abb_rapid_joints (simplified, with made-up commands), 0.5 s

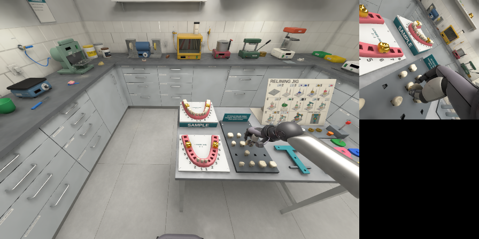R joints 118 83 60 104 -93 -51 9, 506 -333 86, 0 -1 -100, 98 21 0, 5, tips 13 27 104, 13 53 105, 5 37 54, -8 35 49. Torso joints 762. Base. Camera 134 -1 566, 74 1 -67, 2 -100 0
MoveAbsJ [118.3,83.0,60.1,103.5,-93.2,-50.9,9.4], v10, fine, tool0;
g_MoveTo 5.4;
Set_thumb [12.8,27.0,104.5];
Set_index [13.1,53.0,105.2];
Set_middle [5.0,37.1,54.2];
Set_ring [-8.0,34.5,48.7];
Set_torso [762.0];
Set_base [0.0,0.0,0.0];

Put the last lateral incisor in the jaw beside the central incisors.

MoveAbsJ [113.0,79.2,65.9,124.8,-103.4,-52.3,26.8], v300, fine, tool0;
g_MoveTo 0.0;
Set_thumb [13.8,41.1,99.4];
Set_index [14.8,38.9,100.1];
Set_middle [5.0,38.1,52.9];
Set_ring [-9.1,35.7,47.5];
Set_torso [762.9];
